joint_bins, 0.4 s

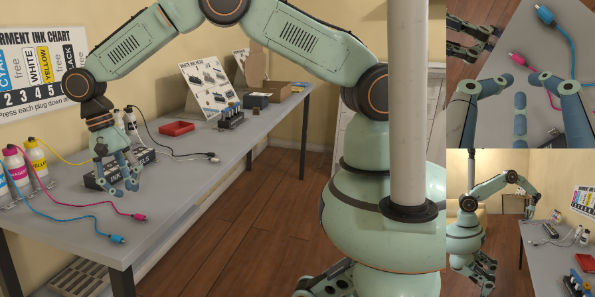R joints -25 46 70 3 72 18, 470 259 77, -30 -1 -96, 95 10 -30, 24, tips 0 -19 146, 17 10 147, -18 10 146. Torso joints 247. Base. Camera -29 779 431, 40 -84 -36, -91 -42 -2

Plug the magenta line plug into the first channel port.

125 136 121 131 133 139 43 128 128 128 128 128 128 128 128 128 128 128 128 128
